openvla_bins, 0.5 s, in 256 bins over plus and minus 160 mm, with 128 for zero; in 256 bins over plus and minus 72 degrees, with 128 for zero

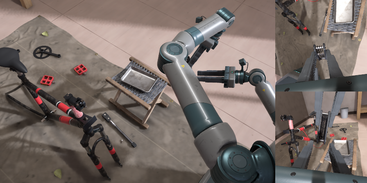R 301 -76 1317, -94 -4 34, 31 -53 79, 45. L 255 -136 1293, -42 67 61, 31 -53 79, 28. Camera 1596, 1 -58 -81

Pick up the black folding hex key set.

110 128 134 128 128 128 90 126 127 128 128 128 128 2
